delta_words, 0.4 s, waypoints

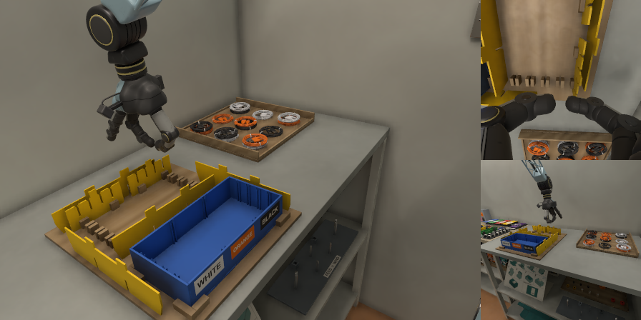R -217 355 719, 7 99 10, -81 -1 59, 12, tips 0 -19 158, 30 125 156, 0 16 160, -30 125 156. Base. Camera 1339, -3 49 87, 100 5 0

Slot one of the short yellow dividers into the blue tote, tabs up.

R down 12 close 1t500500500i500500500m500500500r500500500
